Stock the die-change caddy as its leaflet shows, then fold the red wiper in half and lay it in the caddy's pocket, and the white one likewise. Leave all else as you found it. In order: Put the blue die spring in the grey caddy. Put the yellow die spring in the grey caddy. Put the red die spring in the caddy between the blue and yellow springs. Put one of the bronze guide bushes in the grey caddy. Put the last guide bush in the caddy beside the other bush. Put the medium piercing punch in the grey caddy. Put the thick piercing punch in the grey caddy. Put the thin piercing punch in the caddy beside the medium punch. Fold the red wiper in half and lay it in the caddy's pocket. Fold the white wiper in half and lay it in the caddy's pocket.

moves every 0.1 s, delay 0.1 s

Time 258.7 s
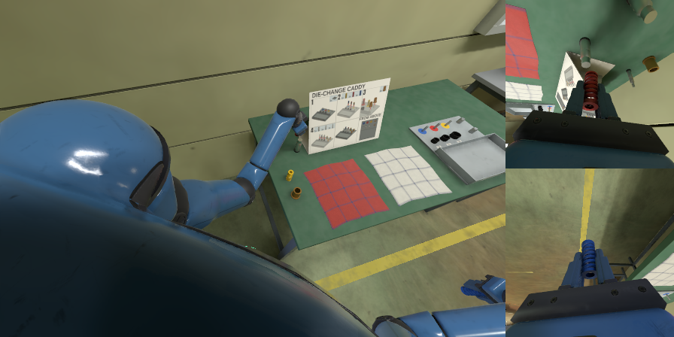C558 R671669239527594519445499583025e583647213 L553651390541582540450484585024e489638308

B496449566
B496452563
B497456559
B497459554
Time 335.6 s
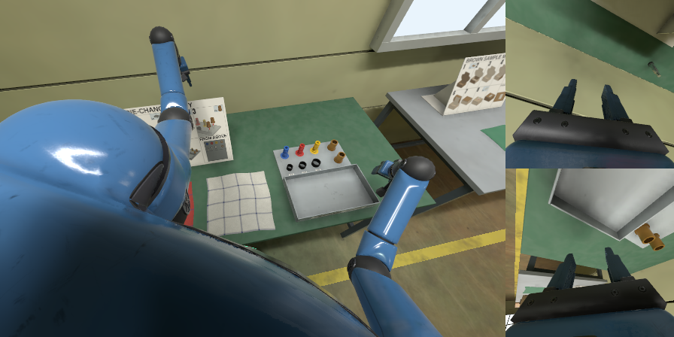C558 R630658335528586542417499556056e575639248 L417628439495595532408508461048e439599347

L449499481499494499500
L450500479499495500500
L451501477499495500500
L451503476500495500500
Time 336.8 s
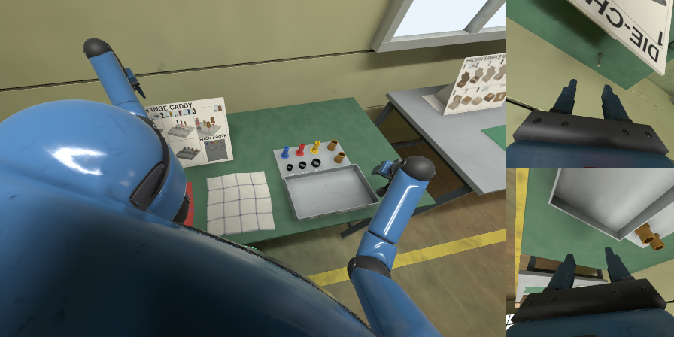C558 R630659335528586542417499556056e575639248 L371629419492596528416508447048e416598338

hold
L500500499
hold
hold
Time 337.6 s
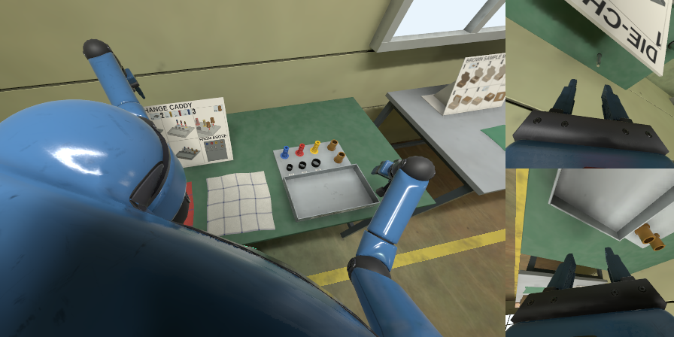C558 R630659335528586542417499556056e575639248 L368630417491595529416508446048e414599336

L457514468500495501500
L459517467500496501500
L462518467500497502500
L464520466500496502500
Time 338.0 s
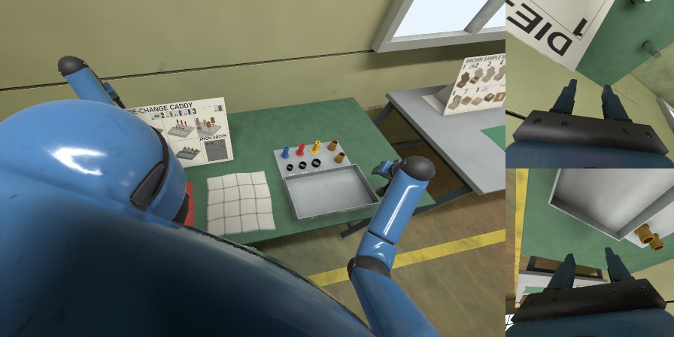C558 R630658335528586542417499556056e575639248 L349637403488595528420507440048e407602328

L465524466500496502500
L467527466500497503500
L471530465499498503500
L474530467499498504500
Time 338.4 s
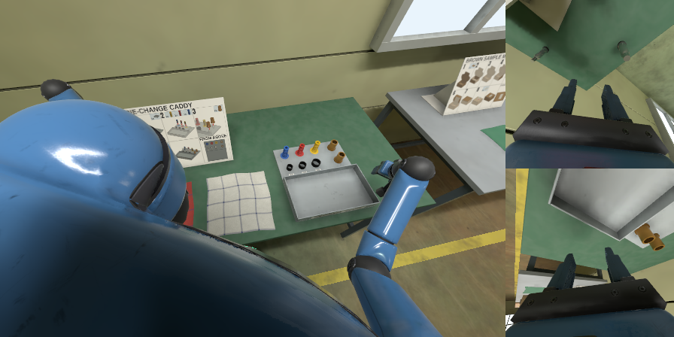C558 R630658335528586542417499556056e575639248 L333647388483595527423505436048e401607320

L478530470499499504500
L486526479500499503500
L492521488500499502500
L497512495
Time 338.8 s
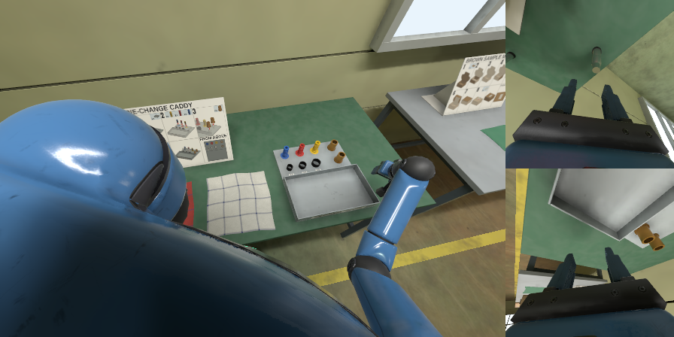C558 R630658335528586542417499556056e575639248 L324660376478594526424501435048e400613312

hold
hold
hold
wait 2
L500499500
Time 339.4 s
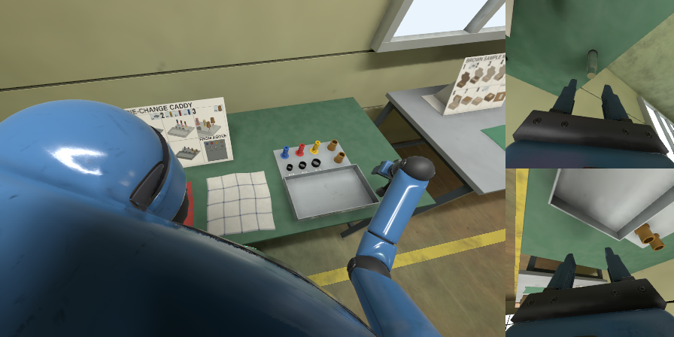C558 R630658335528586542417499556056e575639248 L323663374477594526424500434048e400614312

hold
L500499500
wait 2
L500512500
L500526500
L501534500
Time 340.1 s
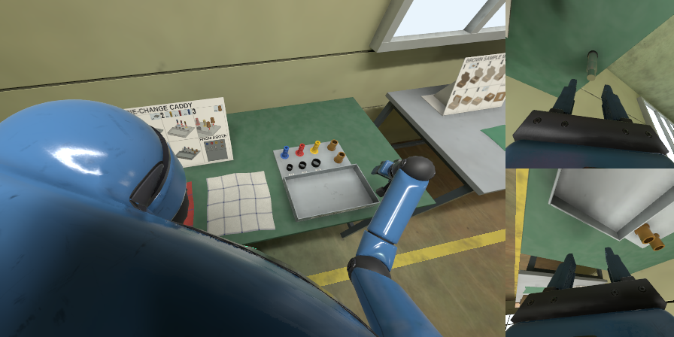C558 R630658335528586542417499556056e575639248 L323666375477594526424500434048e400614312

L500533500
L500528500
L500520500
L500510500
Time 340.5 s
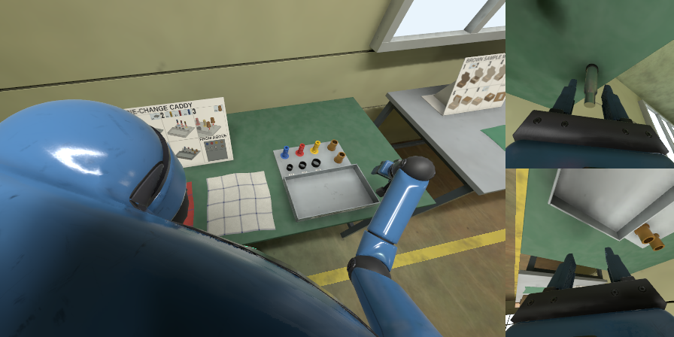C558 R630658335528586542417499556056e575639248 L323680375477594526425500434048e400612312

L500503500
hold
L500499499500500500460
L500499499500500500460
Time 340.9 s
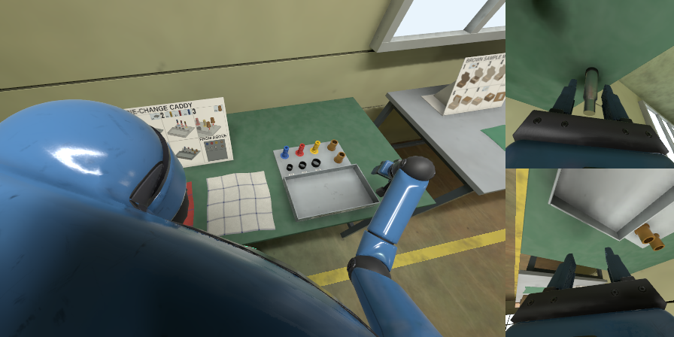C558 R630658335528586542417499556056e575639248 L323681375477594526424500434048e399611312

L500500500500500500460
hold
L500499500500500500460
hold
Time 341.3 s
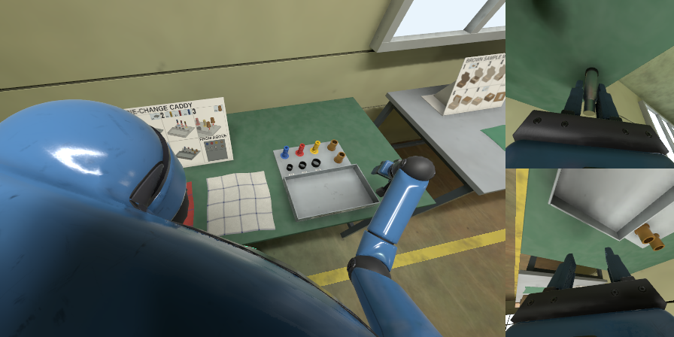C558 R630658335528586542417499556056e575639248 L323682375477594526424500434021e399612312

hold
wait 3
L500484501
L501469503
L505459509500502500500
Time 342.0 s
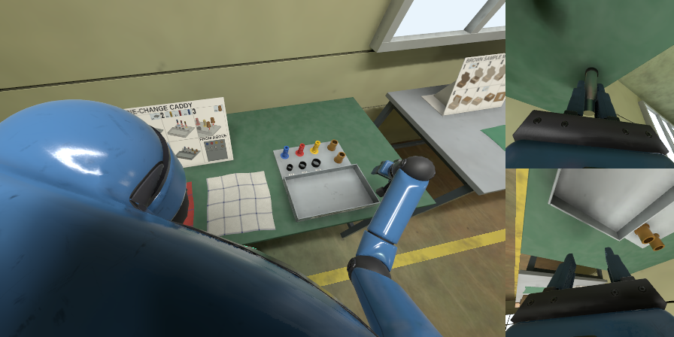C558 R630658335528586542417499556056e575639248 L323679375477594526425500434021e400612312

L509455517500503500500
L513452525501503500500
L516454529501504500500
L520457531500505500500
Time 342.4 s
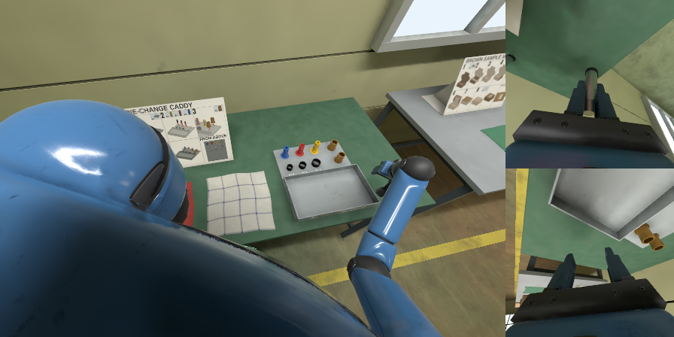C558 R630658335528586542417499556056e575639248 L326661382478594527422500437021e401611315

L524460531500506500500
L529462531501506500500
L533465530501506499500
L536469530500507499500
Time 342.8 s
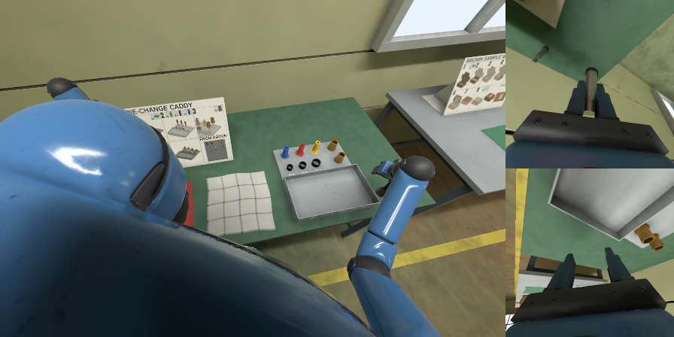C558 R630658335528586542417500556056e575639248 L337643395480594529417500444021e404606323

L536474527500507500500
L523484516500504500500
L507494505
hold
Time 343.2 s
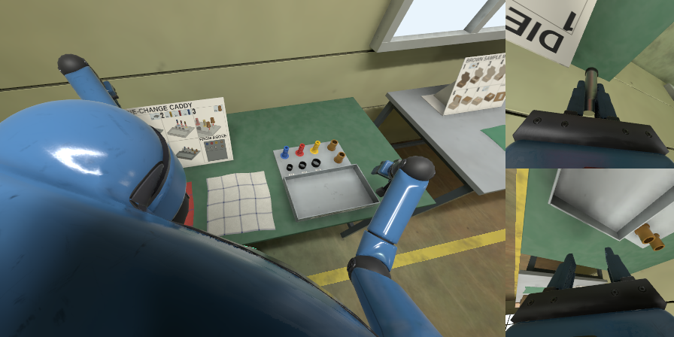C558 R630659335528586542417499556056e575639247 L350633406483594531413501451021e409603329

hold
hold
L501499499
L512494506500502500500
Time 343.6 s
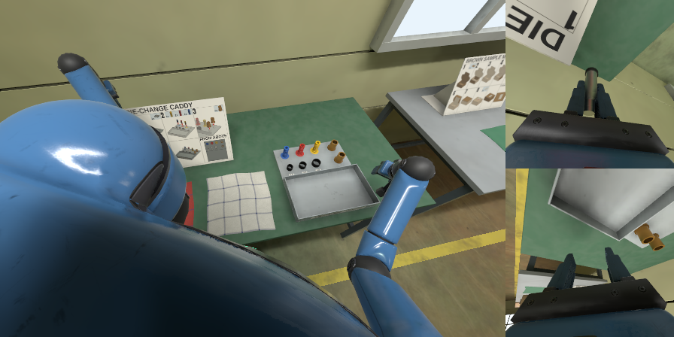C558 R630658335528586542417500556056e576639248 L351633406484594531413501451021e409603330

L529485517500505500500
L542480524500507500500
L549482525500508499500
L551485523500508499500
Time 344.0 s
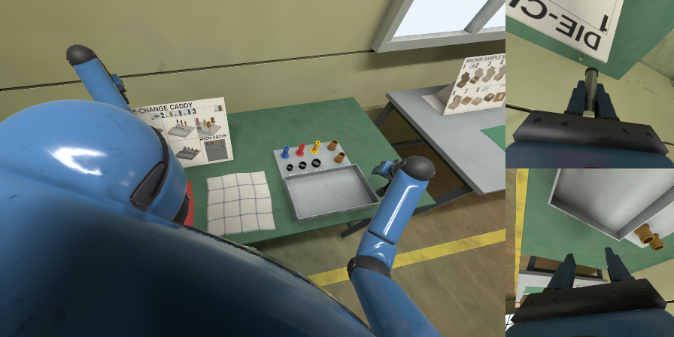C558 R630658335528586542417500556056e575639248 L361628412486594532410501457021e413602333

L551487521499508500500
L551489519499509500500
L552491517500509499500
L553493515500509499500
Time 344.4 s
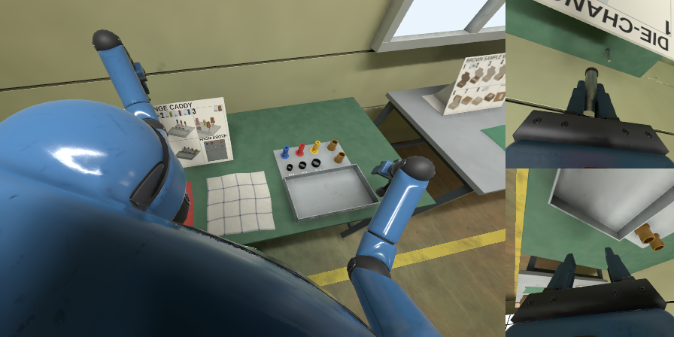C558 R630658335528586542417500556056e575639248 L384622422490594532405501469021e423602339

L554495514499509499500
L555497512499509499500
L556498509499509500500
L556499507499509500500
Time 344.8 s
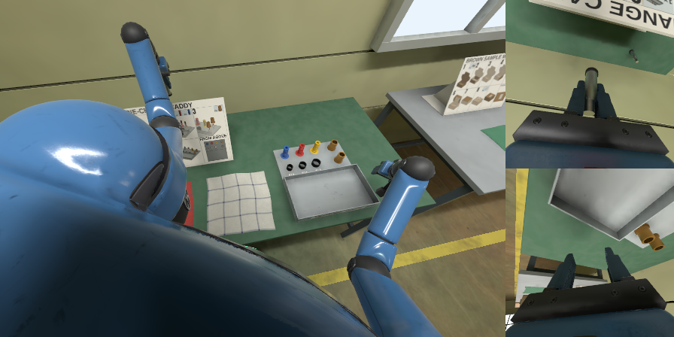C558 R630658335528586542417500556056e575639248 L407621428496594532402502482021e433604343

L556500505499509499500
L556502503500509499500
L556504501500509500500
L555504499499509500500
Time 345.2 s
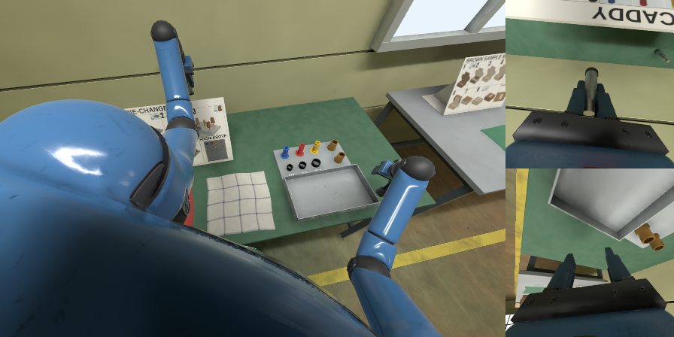C558 R630658335528586542417499556056e575639248 L432622430501595532400502495021e445607344

L555505497499509500500
L555506495499509499500
L555508493499510499500
L555508491499510500500
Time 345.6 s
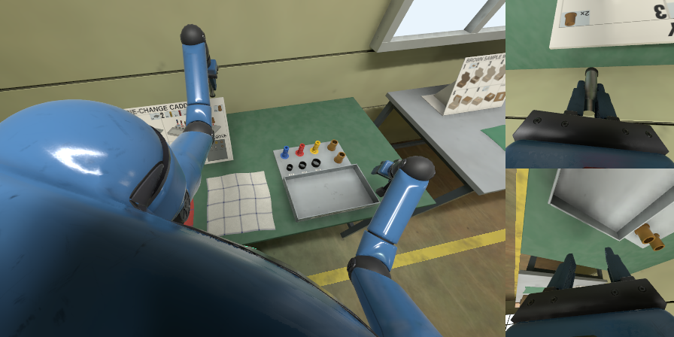C558 R630658335528586542417499556056e575639248 L457624429505595530400502509021e457610344

L554509488499509500500
L553510486499509500500
L552510485499510500500
L552510483500510500500
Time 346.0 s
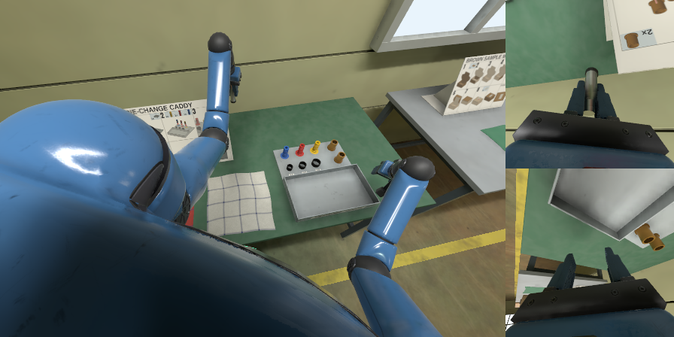C558 R630658335528586542417499556056e575639248 L480629425509596528403502523021e468615341

L551512480500509500500
L550513478499509500500
L549513476499510500500
L547514474499510500500
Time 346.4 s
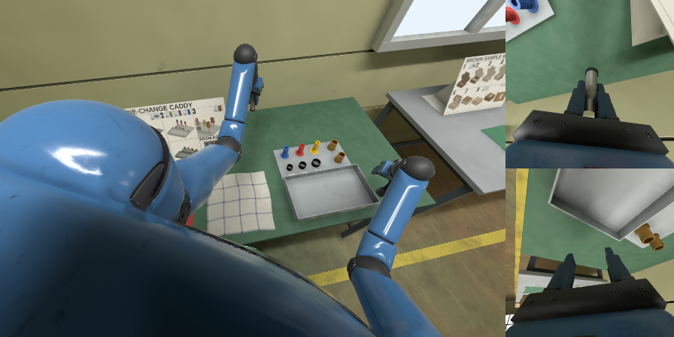C558 R630658335528586542417499556056e575639248 L503635416512596526407502537021e479620335

L546514473500509500500
L545515471500509500500
L544515469500510500500
L542516467500510500500
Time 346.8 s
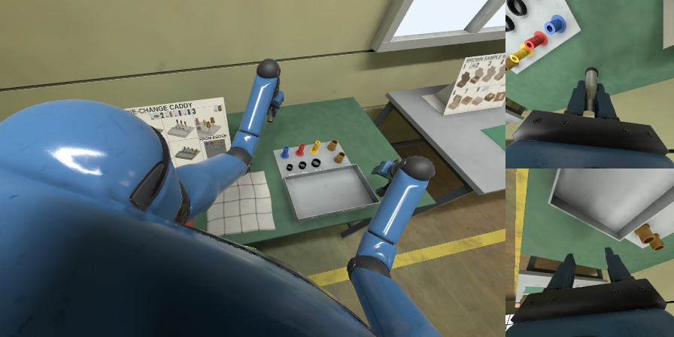C558 R630658335528586542417499556056e575639248 L524642404515596523413502550021e487625327

L540517466500510499500
L539517465500509499500
L537518463500509500500
L535519462501510500500
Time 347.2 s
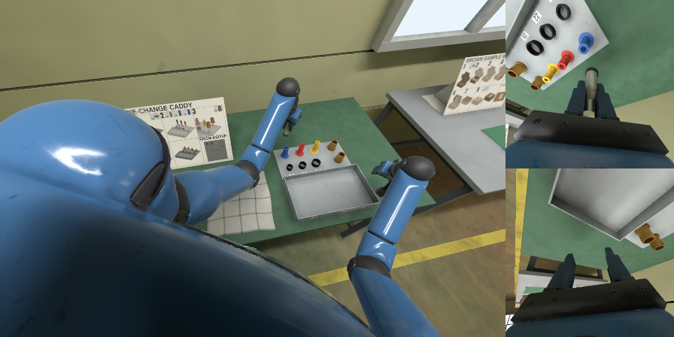C558 R630658335528586542417499556056e575639248 L542649390519596521422502562021e493630318

L534520461501510499500
L531520462502508498500
L527522466504507497500
L520523475503505498500
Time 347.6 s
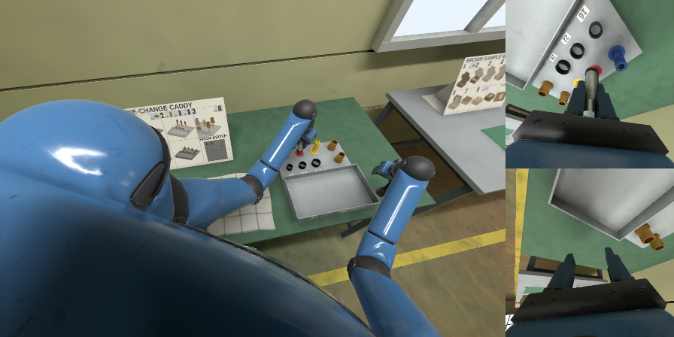C558 R630659335528586542417499556056e575639248 L556659373523595520431501572021e495636306

L509524488501503499500
L502520497
L499513500
L499506500
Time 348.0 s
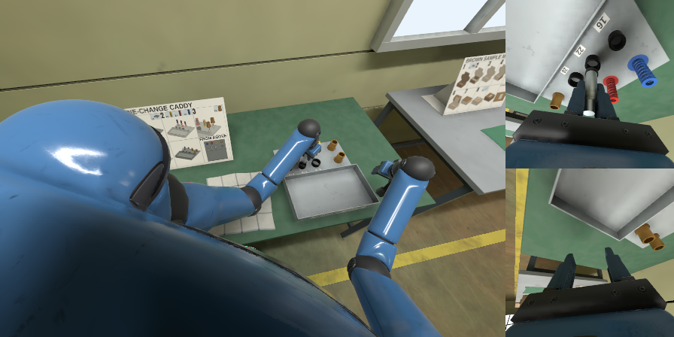C558 R630658335528586542417499556056e575639248 L562669366526594522435500576021e494640300

L500502499
L500500499
hold
hold
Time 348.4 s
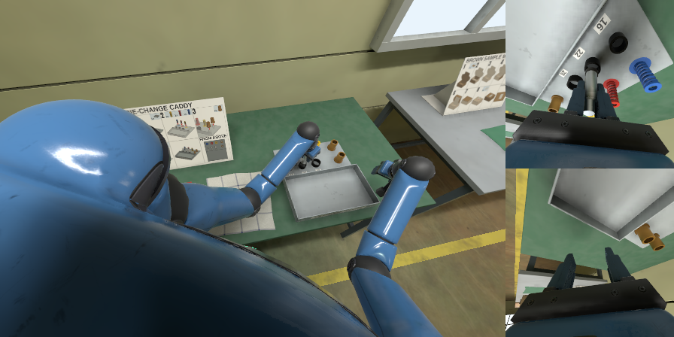C558 R630658335528586542417499556056e575639248 L562671366526594521435500576021e493640300

hold
L500501500
L500504500
L500505499
L500506499
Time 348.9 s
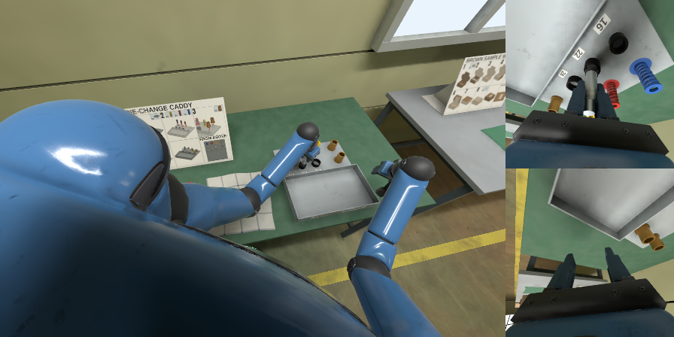C558 R630658335528586542417499556056e575639248 L562672366526594521435500576021e493641299

L500509500
L499511500
L499509499
L500506499
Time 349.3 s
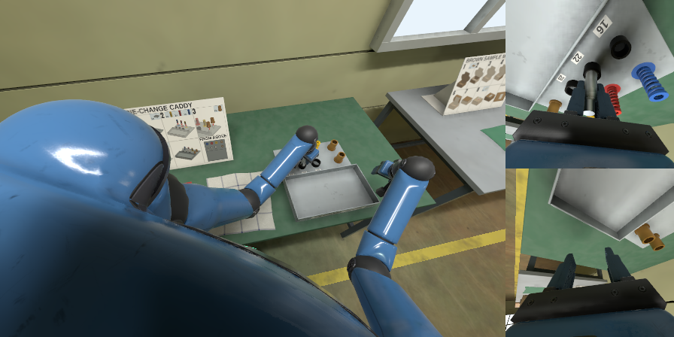C558 R630658335528586542417499556056e575639248 L562677366526594521435500576021e492641299

L500503499
hold
hold
L500500500500500500523
hold
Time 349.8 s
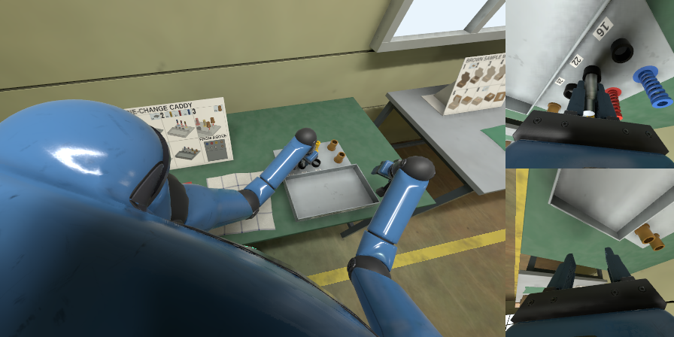C558 R630658335528586542417499556056e575639248 L562679366526594522435500576021e492642298

hold
hold
hold
hold
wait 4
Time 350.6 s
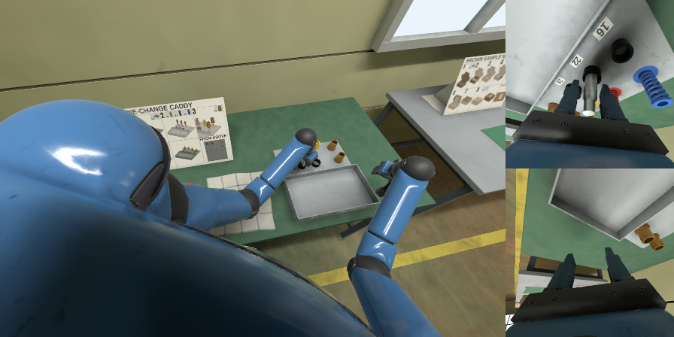C558 R630658335528586542417499556056e575639248 L562679366526594522435500576044e492641298

hold
hold
L499485500
L499470500
L500462500
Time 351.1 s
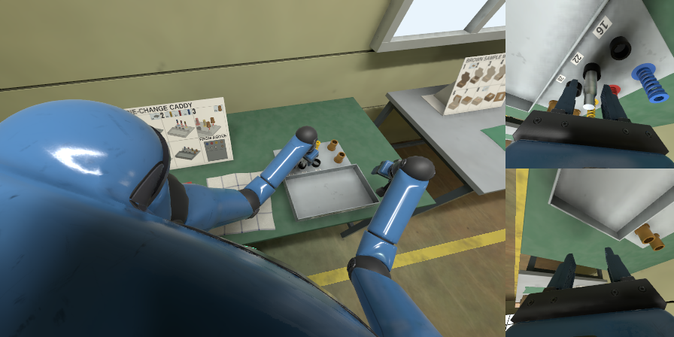C558 R630658335528586542417499556056e575639248 L562674366526594522435500576044e492641299

L498460502500500500509
L489462514501501500500
L478465527502502499500
L469469536503502499500
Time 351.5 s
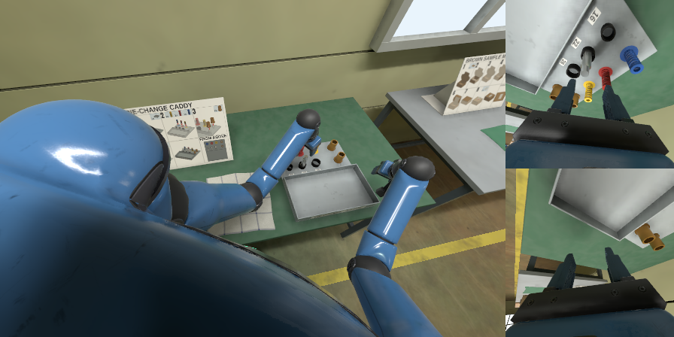C558 R630658335528586542417499556056e575639248 L558658371526594523436500577053e495638303

L463471541504501499500
L459472542504500499500
L457472541504499500500
L456472538505498500500
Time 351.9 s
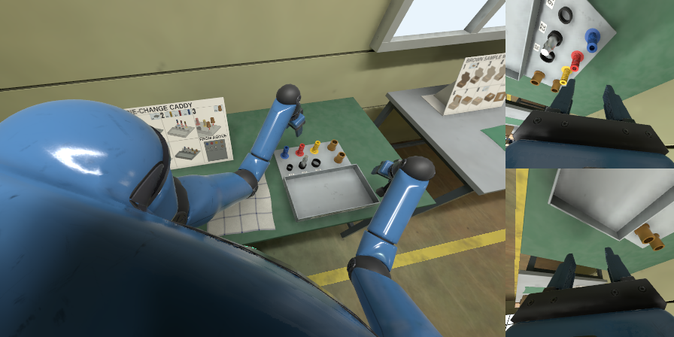C558 R630658335528586542417499556056e575639248 L542645388528592527437497577053e491634313

L454473536505498500500
L451474534505498501500
L449475532506497502500
L448476530506497502500
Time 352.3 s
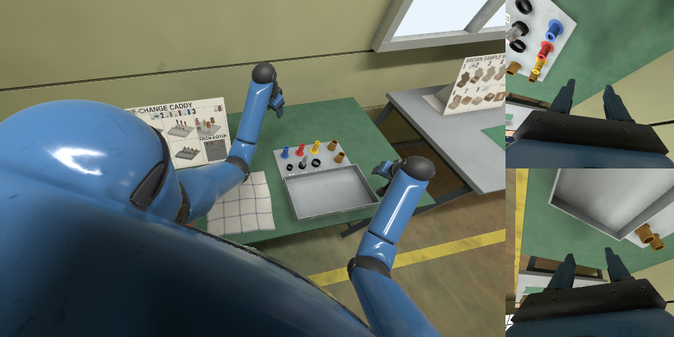C558 R630658335528586542417499556056e575639248 L522633404527590535434490575053e484630323

L446476527505497501500
L444476524504496502500
L443477522505496503500
L442478519505496503500
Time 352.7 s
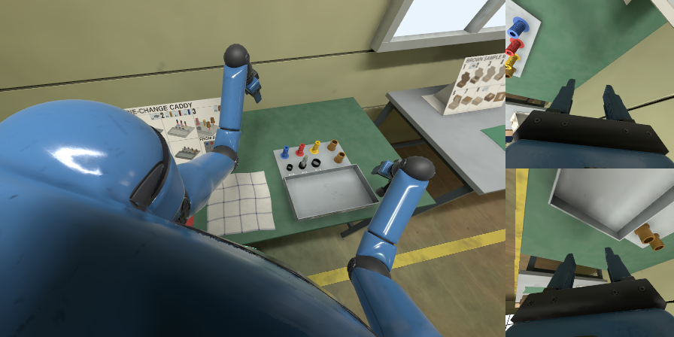C558 R630658335528586542417499556056e575639248 L498623416522588543431483570053e474625331

L441479517504496503500
L440480514503496503500
L439481510503496503500
L438482507504496504500
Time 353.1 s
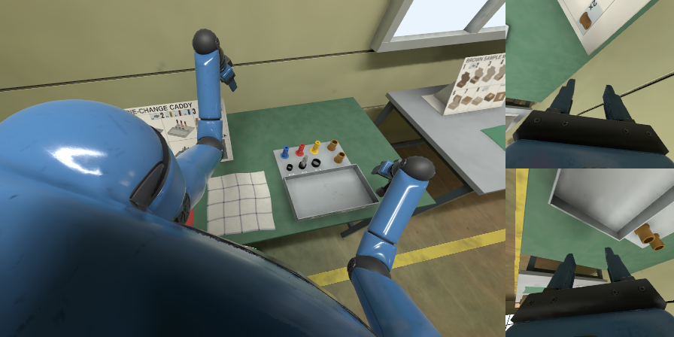C558 R630658335528586542417499556056e575639248 L471614423516586549428476565053e463620337

L437483504503496504500
L437484502502496504500
L436486499502496504500
L436487495502496504500
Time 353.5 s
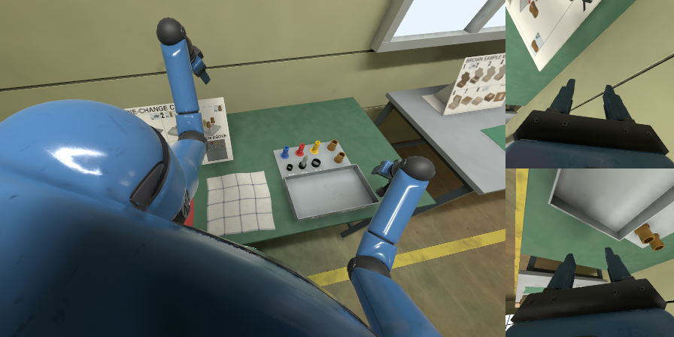C558 R630658335528586542417499556056e575639248 L444607425509584553426470560053e450616340

L437489492501496505500
L437491489500496505500
L437493486500496504500
L437496483499497504500
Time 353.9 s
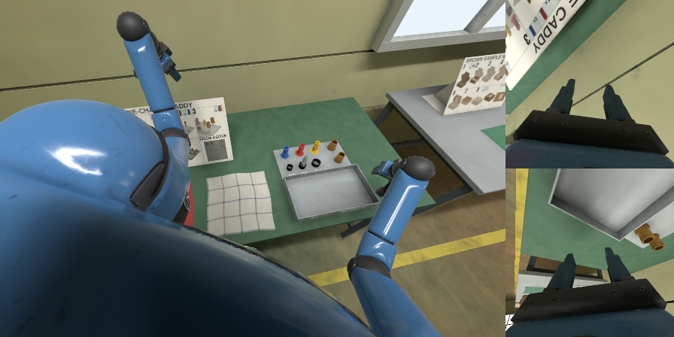C558 R630658335528586542417499556056e575639248 L416603421500584554425464556053e436612339

L438498480498497504500
L440502476497497503500
L442506473497498503500
L444511471496499502500
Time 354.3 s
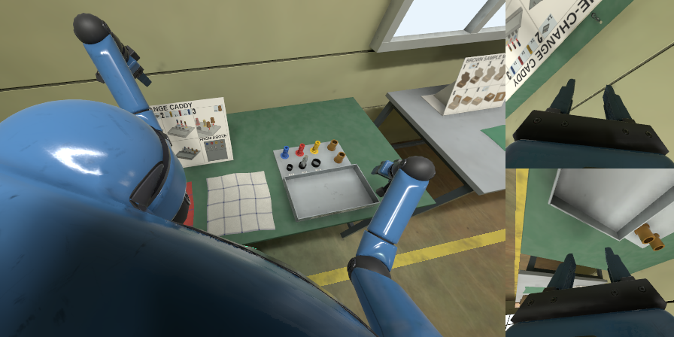C558 R630658335528586542417499556056e575639248 L389603412494586551425462554053e423609335

L447516468495499501500
L451522466494500500500
L456528464494502498500
L464536464493503497500
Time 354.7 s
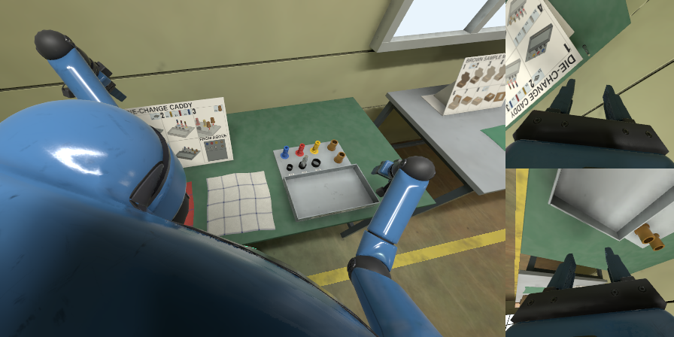C558 R630658335528586542417499556056e575639248 L366611398493589544425466557053e411610327

L472542464493504496500
L481547465493505494500
L489552466493506492500
L500556469493507491500
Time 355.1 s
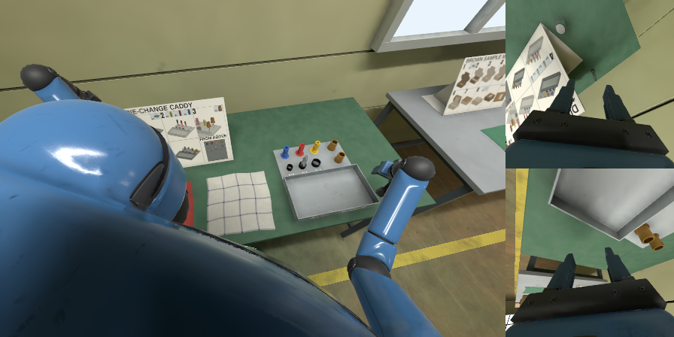C558 R630658335528586542417499556056e575639248 L355630383504594535427479565053e405614317

L508556472494507490500
L512552475495507490500
L513546479495506491500
L509534486497504494500
